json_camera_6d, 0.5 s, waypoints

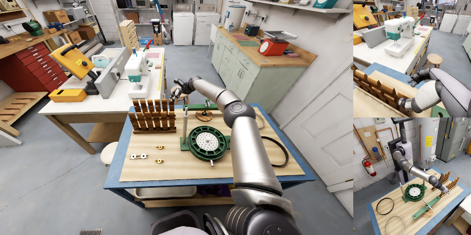R -29 -117 744, -63 66 41, -3 -55 83, 37, tips 13 14 104, 20 64 105, 5 64 106, -8 34 55. Base. Head -16 47. Camera 1500, 0 -68 -74
{"arm": {"position": [-0.029, -0.117, 0.744], "rotation": [-0.776, -0.514, -0.366, -0.030, -0.550, 0.835], "gripper": 0.037, "thumb": [0.013, 0.014, 0.104], "index": [0.020, 0.064, 0.105], "middle": [0.005, 0.064, 0.106], "ring": [-0.008, 0.034, 0.055]}, "base": [0.000, 0.000, 0.000], "head": [-0.276, 0.824]}

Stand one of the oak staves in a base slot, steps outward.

{"arm": {"position": [-0.029, -0.108, 0.753], "rotation": [-0.773, -0.517, -0.369, -0.031, -0.550, 0.835], "gripper": 0.038, "thumb": [0.013, 0.014, 0.104], "index": [0.020, 0.064, 0.105], "middle": [0.005, 0.064, 0.105], "ring": [-0.008, 0.034, 0.056]}, "base": [0.000, 0.000, 0.000], "head": [-0.276, 0.824]}
